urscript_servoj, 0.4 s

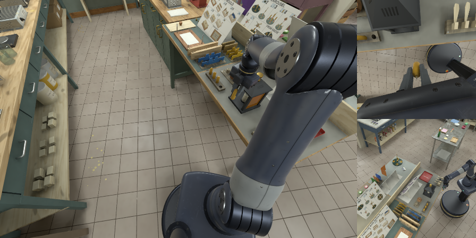R joints 0 33 78 1 68 44, 540 5 1078, 0 1 -100, -69 -72 0, 19. Torso joints 578. Base. Camera 12 170 1590, 53 11 -84, 21 -98 0
servoj([-0.0014, 0.5836, 1.3614, 0.0105, 1.1955, 0.7616])
rq_move(211)
set_torso([0.578])
set_base([0.000, 0.000, 0.0000])

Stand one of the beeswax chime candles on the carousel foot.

servoj([-0.0020, 0.5849, 1.3601, 0.0110, 1.1953, 0.7619])
rq_move(219)
set_base([-0.069, -0.069, -0.0458])
